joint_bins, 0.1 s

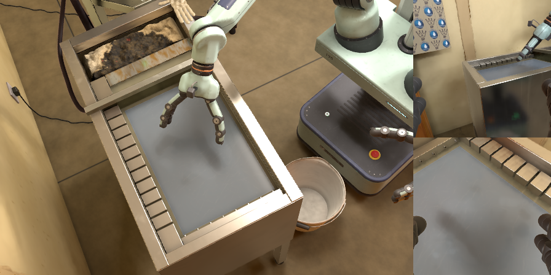R joints -13 33 -10 72 -9 49 48, 813 -172 939, 55 28 -78, 45 -89 0, 150, tips 0 -87 177, 15 85 178, -15 85 178. L joints 13 -9 -18 140 79 66 -78, 523 282 1004, 84 -53 -7, -53 -84 -5, 152, tips 0 92 177, 15 -91 178, -15 -91 178. Torso joints 278. Camera 1097 414 2170, -22 -39 -90, -76 65 -10

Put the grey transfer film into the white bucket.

131 132 129 131 132 119 128 239 128 129 128 128 127 128 128 127 128 128 128 128 128 128 128 128 255 128 128 128 128 128 128 128 128 128 128
